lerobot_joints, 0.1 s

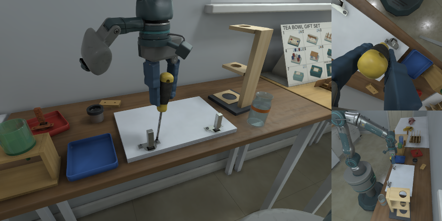R joints -4 7 119 0 54 -6, 443 27 160, -1 0 -100, -17 99 0, 30. Torso joints 55. Base. Camera 88 210 378, 73 -43 -53, -50 -86 1
{"j1.pos": -3.8, "j2.pos": 7.1, "j3.pos": 119.2, "j4.pos": 0.0, "j5.pos": 53.9, "j6.pos": -5.7, "grip.pos": 33, "t1.pos": 55.1, "forward.pos": 0.0, "left.pos": 0.0, "turn_left.pos": 0.0}

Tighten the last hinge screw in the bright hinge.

{"j1.pos": -3.5, "j2.pos": 7.1, "j3.pos": 120.1, "j4.pos": 0.3, "j5.pos": 52.6, "j6.pos": 26.4, "grip.pos": 23, "t1.pos": 54.8, "forward.pos": 0.1, "left.pos": -0.2, "turn_left.pos": 0.0}
